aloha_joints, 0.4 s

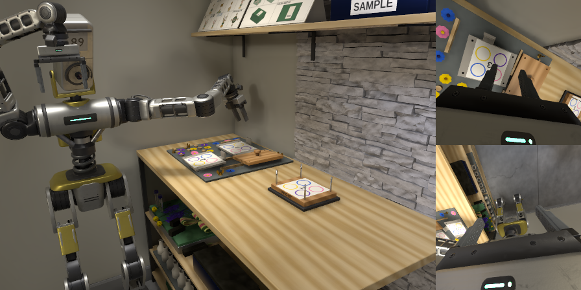R joints 157 13 -115 75 -27 105 -125, 337 -52 452, 0 0 -100, 0 -100 0, 110. L joints 92 52 75 85 -71 -90 -31, 45 755 187, 7 39 -92, 97 19 16, 46. Torso joints 407. Base. Camera 1492 -121 571, -85 43 -29, 46 89 -4
[1.612, 0.899, 1.310, 1.479, -1.240, -1.573, -0.544, 0.42, 2.739, 0.226, -2.007, 1.301, -0.474, 1.832, -2.180, 1.00, 0.407, 0.000, 0.000, 0.000]

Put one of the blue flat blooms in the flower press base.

[1.601, 0.908, 1.321, 1.476, -1.243, -1.553, -0.535, 0.42, 2.739, 0.225, -2.008, 1.301, -0.475, 1.832, -2.180, 1.00, 0.407, 0.000, 0.000, 0.000]
